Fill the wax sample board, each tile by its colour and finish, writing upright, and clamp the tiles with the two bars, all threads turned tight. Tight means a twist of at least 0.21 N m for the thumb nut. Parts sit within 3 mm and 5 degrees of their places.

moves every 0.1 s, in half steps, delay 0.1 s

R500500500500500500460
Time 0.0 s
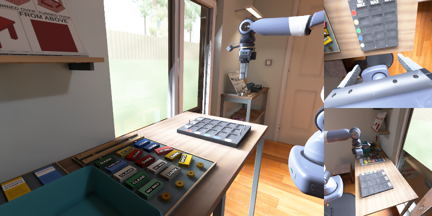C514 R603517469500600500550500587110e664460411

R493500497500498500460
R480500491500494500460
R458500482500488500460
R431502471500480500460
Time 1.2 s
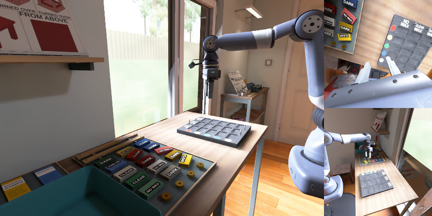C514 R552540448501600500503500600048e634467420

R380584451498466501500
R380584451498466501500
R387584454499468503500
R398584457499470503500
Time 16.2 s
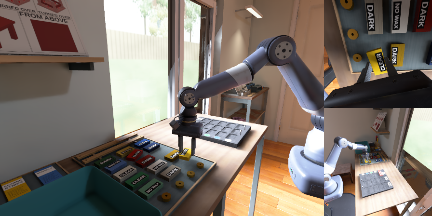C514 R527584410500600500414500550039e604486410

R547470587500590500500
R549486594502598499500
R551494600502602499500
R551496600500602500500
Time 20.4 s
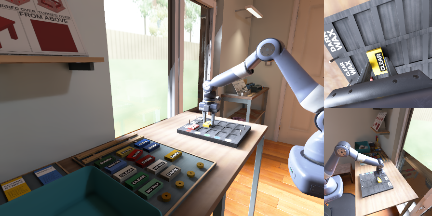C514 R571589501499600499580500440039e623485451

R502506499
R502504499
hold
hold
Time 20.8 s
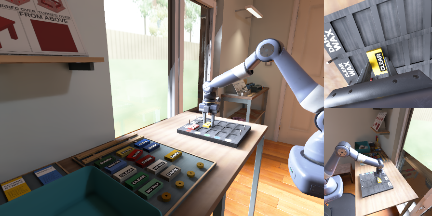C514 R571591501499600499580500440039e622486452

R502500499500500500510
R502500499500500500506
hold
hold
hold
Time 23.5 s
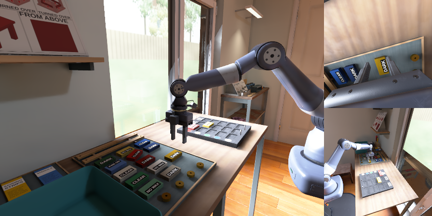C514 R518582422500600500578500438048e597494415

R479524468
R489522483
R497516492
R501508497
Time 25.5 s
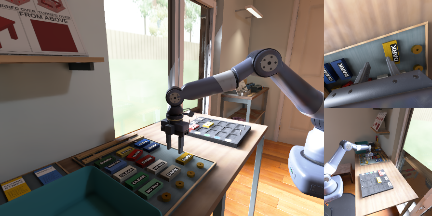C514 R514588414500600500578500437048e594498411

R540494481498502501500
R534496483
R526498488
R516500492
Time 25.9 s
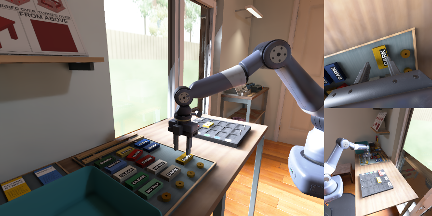C514 R522587410500600500577500436048e599492409

R509500496
R504500500
hold
R501500502
hold
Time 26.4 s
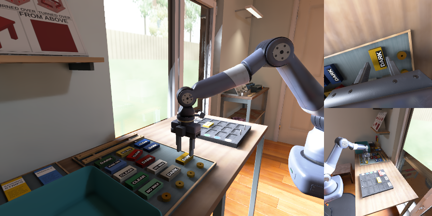C514 R524588409500600500577500436048e600490408

R503500501
hold
hold
hold
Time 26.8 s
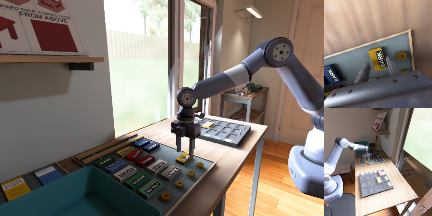C514 R524588409500600500577500436048e600491408

R503506501
R503516501
R504522500
R503520501
R503514501
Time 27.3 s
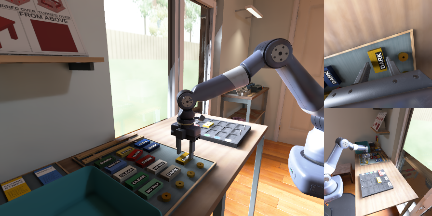C514 R524591409500600500577500436048e599492408

R503506501
R503502501
hold
hold
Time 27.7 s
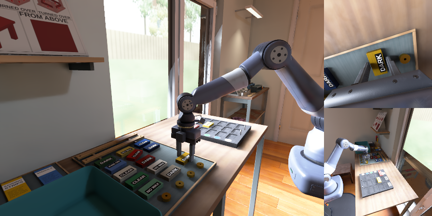C514 R524594409500600500577500436048e598492408

R501498502500500500482
hold
R503498501
hold
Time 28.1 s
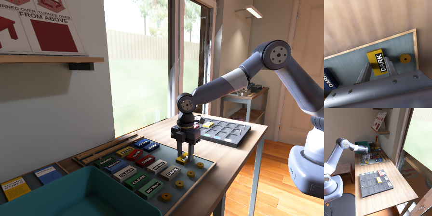C514 R524594409500600500577500436040e598493408

hold
hold
R503488501
R503476505
R511458517
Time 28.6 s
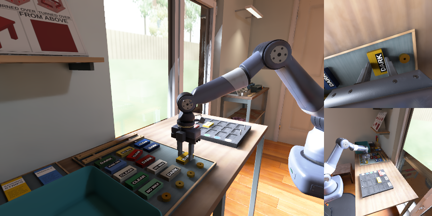C514 R524592409500600500577500436039e598492408

R523444535
R538442561
R549452587
R558470603500498500500
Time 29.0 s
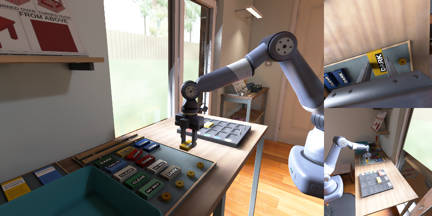C514 R530581419499600500577500436039e605486412

R564484609
R567494614
R564498613502498499500
R564498613
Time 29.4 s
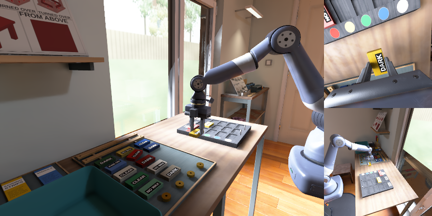C514 R543579443499600499578500437039e614479422

R563498612
R565498615
R567500614500498500500
R564498613
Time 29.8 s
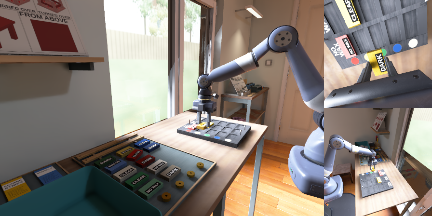C514 R557579468499600500578500438039e621477432

R563498612
R564498613
R565500611502498499500
R558500601
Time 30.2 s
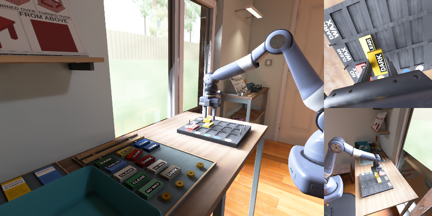C514 R570578493499600499579500438039e626478443

R550500589
R544508579
R537520564
R530528550
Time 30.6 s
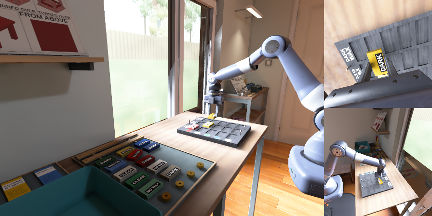C514 R581580512500600500579500439039e629482453

R521530536500498500500
R513526520
R508520512
R502510503
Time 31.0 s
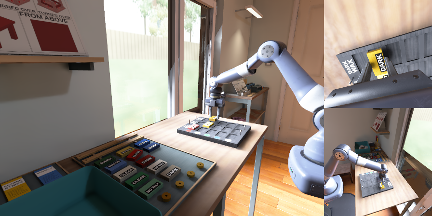C514 R585586519500600500580500440039e630487459

R502504499
R502500499
hold
hold
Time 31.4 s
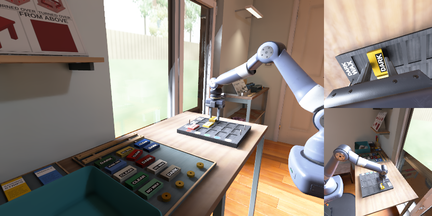C514 R585588519500600500580500440039e629487460

hold
hold
R501498497
R500500496
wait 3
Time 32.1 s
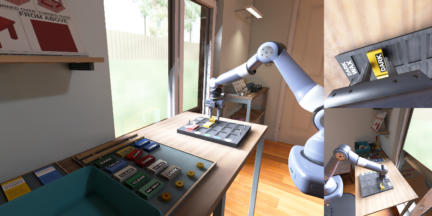C514 R585588519500600500580500440039e629487460

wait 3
R502502499
R501506497
R501506497
R500504500
R500504500
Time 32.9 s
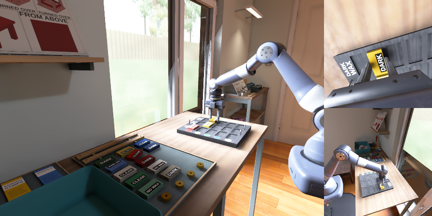C514 R585589519500600500580500440039e629488460

R502506499
R502504499
R502504499
R502502499
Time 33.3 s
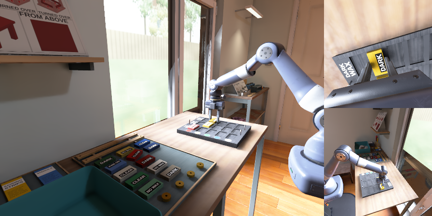C514 R585590519500600500580500440039e629488460

hold
hold
R502500499500502500510
R502500499500502500506
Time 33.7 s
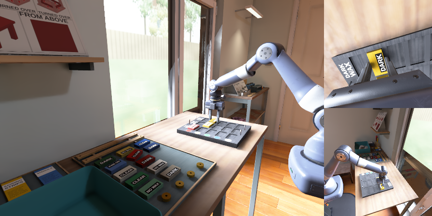C514 R585591519500600500580500440039e628488461

hold
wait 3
R502490499
R500480496
R490464485
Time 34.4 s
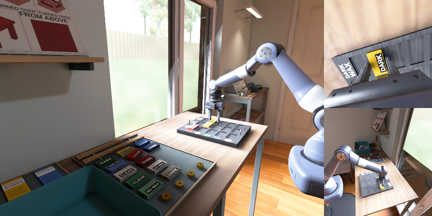C514 R585590519500600500579500439045e629488460

R479456471500500500503
R463462447
R448474424
R436488405
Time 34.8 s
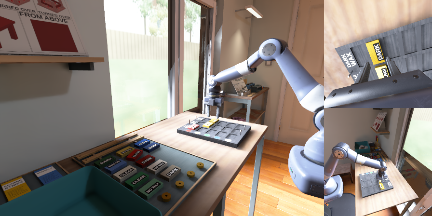C514 R580582512500600500579500439048e628484455

R429494398
R425498396
R428498396
R427500395500502500500
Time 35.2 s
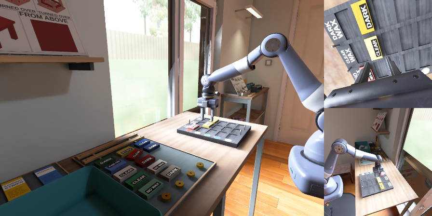C514 R565581491500600500579500439048e622481444

R427498395
R428498396
R428500396
R425500396
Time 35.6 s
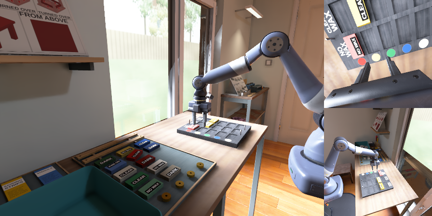C514 R546581465501600500579500438048e613483432

R425498396
R427498395
R428498396499502503500
R426498393
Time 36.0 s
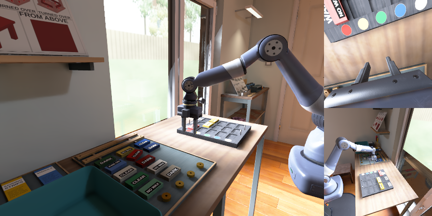C514 R532581445501600500579500438048e606486425

R427498395
R425500396
R427500399
R436498408
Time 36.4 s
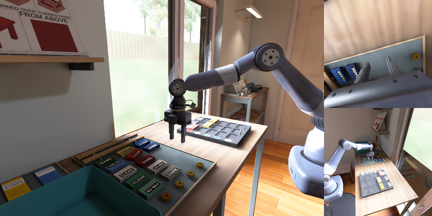C514 R515581421500600500578500438048e596496414

R443498416500502500500
R452504429
R460510442
R470518457
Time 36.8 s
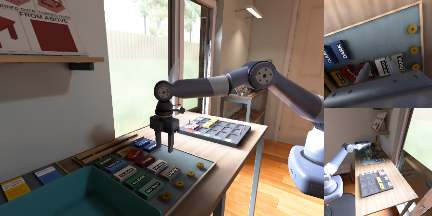C514 R502582403501600501578500437048e586511405

R478524466
R487524480
R493518490
R498510497
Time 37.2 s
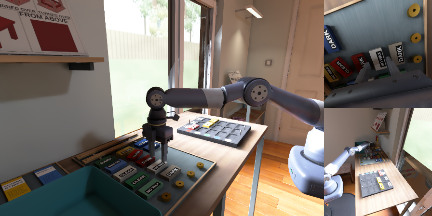C514 R497586395500600500578500437048e581523401

hold
R503500501
hold
hold
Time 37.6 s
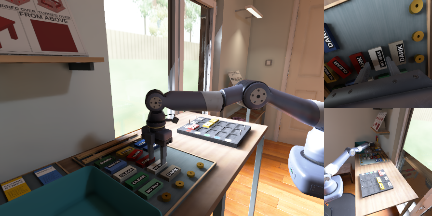C514 R496588394500600500578500437048e580525401

hold
hold
hold
R504498502
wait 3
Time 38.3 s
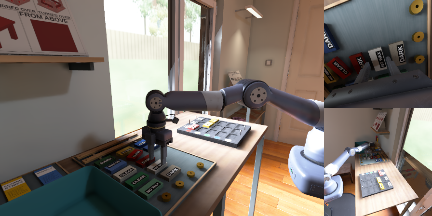C514 R496588395500600500578500437048e581525401

R503506501
R504514500
R504518500
R503518501
R501514502
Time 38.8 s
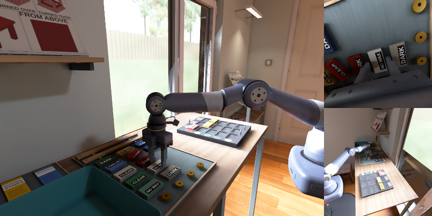C514 R497591395500600500578500437048e581524401

R504508502
hold
R503500501
hold
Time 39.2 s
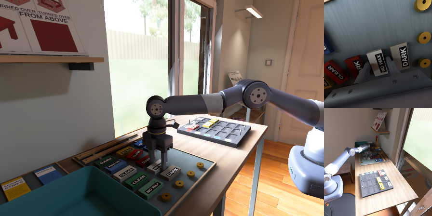C514 R497594395500600500578500437048e581525401

R502498499498500501482
hold
hold
hold
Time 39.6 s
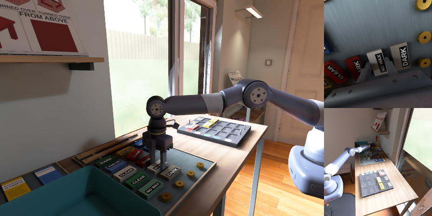C514 R497594395500600500578500437040e581525401

hold
hold
R504488502
R505476504
R519456511
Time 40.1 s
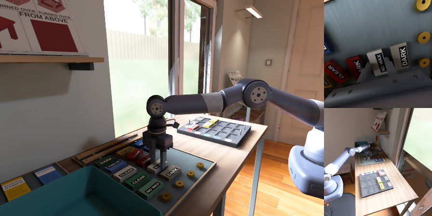C514 R497592395500600500578500437039e581524401

R537444524
R562440541
R584452555500498500500
R601466568
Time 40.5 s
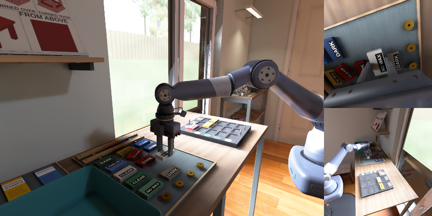C514 R506582401500600500578500437039e587508404

R611484571
R616494575
R612498573
R612500573501498497500
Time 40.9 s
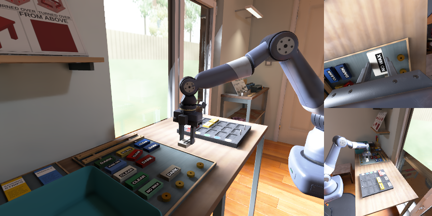C514 R529578417499600500578501438039e605485411

R611500571
R610500574
R613498575
R612498573
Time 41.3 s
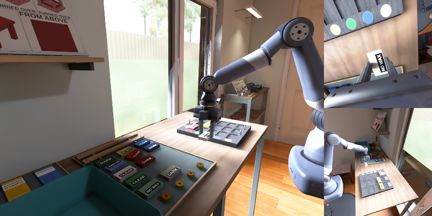C514 R553579433499600500579500438039e621474417

R608498571502498499500
R601500568
R589502559
R577510553
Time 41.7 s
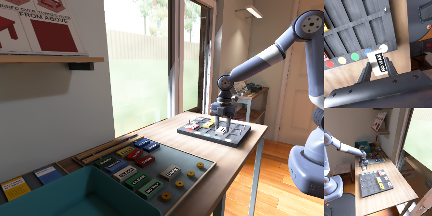C514 R576579448499600500579501439039e635467421

R564518544
R551528534
R537532524
R521528515
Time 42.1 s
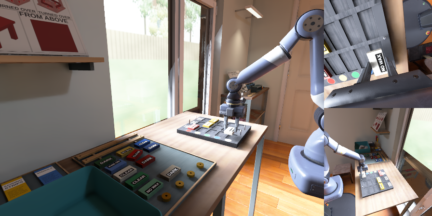C514 R589583457500600500579500439039e641466424

R513520508500498500500
R507512503
R503506501
hold
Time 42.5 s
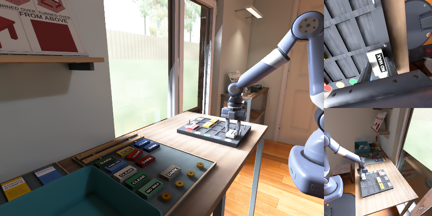C514 R591587458500600500580500440039e639467426

hold
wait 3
R497500499
hold
hold
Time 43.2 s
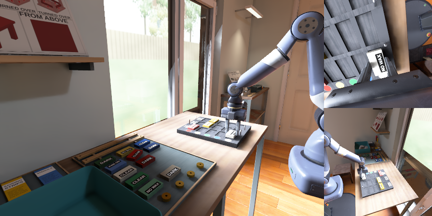C514 R590588458500600500580500440039e639467427

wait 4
R503502501500502500500
R504504502
R503504501
R500504500
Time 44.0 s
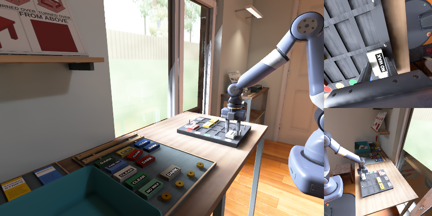C514 R591588459500600500579500439039e639467427

R500506500
R501506502
R503506501
R502506499
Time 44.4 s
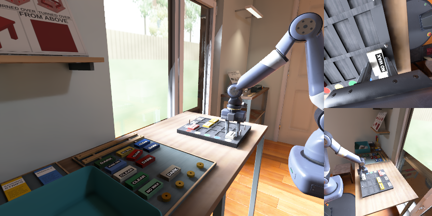C514 R591590459500600500579500439039e638468428

hold
hold
hold
R501500502500500500510
R501500502500500500506
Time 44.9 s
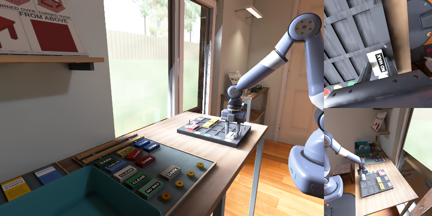C514 R591591458500600500579500439039e637468428

hold
R502498499
hold
hold
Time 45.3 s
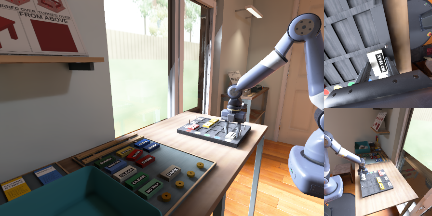C514 R591591459500600500579500439045e637468428

hold
R500492500
R499482498
R488468489
R473458477
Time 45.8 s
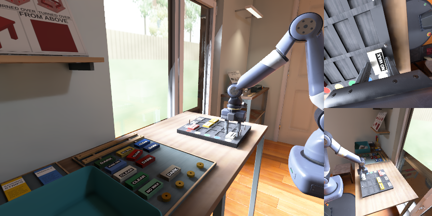C514 R591589458500600500579500439045e638467427

R453462457
R431474438500500500503
R418488425
R408496417
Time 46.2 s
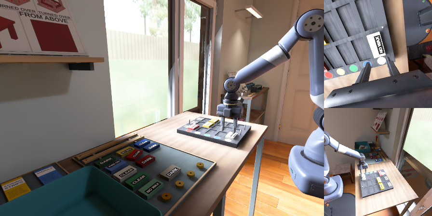C514 R578581447500600500579500439048e635467421

R405500416498502501500
R404500414
R407500415
R403500413
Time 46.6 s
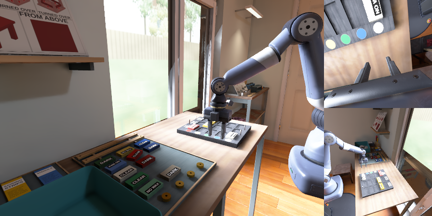C514 R560581431500600500579500438048e626471417

R405500416500502500500
R405498416
R408498417
R410500420
